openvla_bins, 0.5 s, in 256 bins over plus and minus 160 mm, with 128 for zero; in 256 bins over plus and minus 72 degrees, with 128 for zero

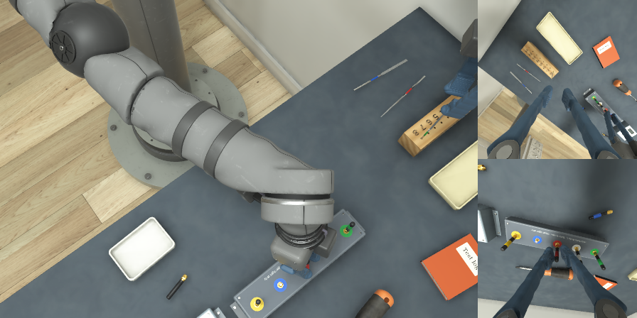R 109 167 742, 16 50 85, 49 -79 38, 14. L 326 -90 685, 0 37 93, -28 89 -36, 22. Camera 821, 0 -37 -93

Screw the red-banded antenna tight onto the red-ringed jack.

128 128 128 129 129 130 1 128 128 128 128 128 128 45
